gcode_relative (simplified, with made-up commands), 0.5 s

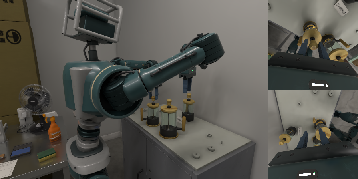R 487 -108 282, 0 0 -100, -93 -36 0, 37. L 424 111 195, -2 -12 -99, 37 -92 10, 35. Base. Camera -146 -695 487, 46 86 -23, 88 -48 -2

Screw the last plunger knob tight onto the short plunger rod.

T2 G91 G1 X-1.8 Y1.5 Z0.5 A4.6 B4.9 C59.2 S35.3
